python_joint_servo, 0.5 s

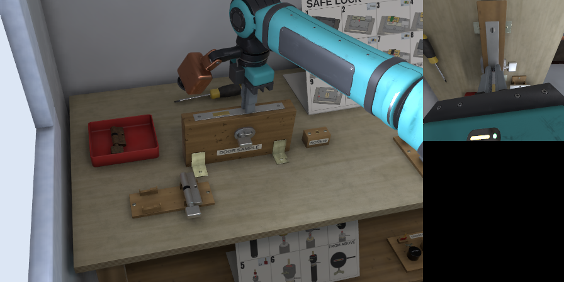R joints 26 6 88 0 86 -82, 655 -285 145, -1 0 -100, -83 55 1, 8. Base. Camera 307 473 800, 37 -64 -68, -86 -52 2
arm.servo_j([0.447, 0.106, 1.538, -0.001, 1.503, -1.429])
arm.gripper.move(0.008)
base.move(0.000, 0.000, 0.000)

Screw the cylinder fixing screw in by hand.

arm.servo_j([0.447, 0.103, 1.540, 0.004, 1.497, -0.260])
arm.gripper.move(0.000)
